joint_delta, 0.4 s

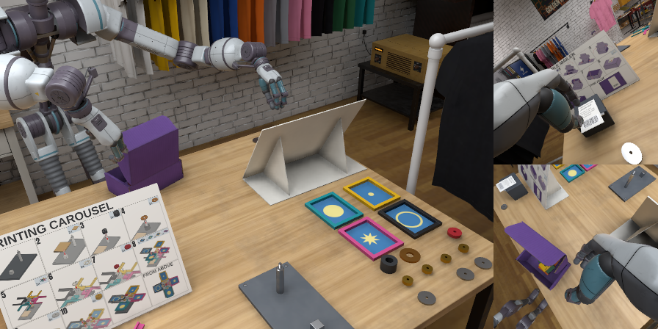R joints 114 45 -100 81 113 -77 27, 732 -206 260, -62 19 -76, 77 27 -57, 66, tips 22 15 153, 30 101 155, 6 102 154. L joints 48 52 -15 84 69 -48 -17, 832 496 165, 35 -11 -93, -88 28 -37, 24, tips 21 -35 153, 30 -80 155, 6 -81 154. Torso joints 523. Base. Camera 1875 -805 907, -58 62 -52, 75 66 -4

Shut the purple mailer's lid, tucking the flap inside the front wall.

R507437482436561463642501t500500500i500500500m500500500 L501501501502500500501499t500499499i500500501m500499500 T499 B500500500
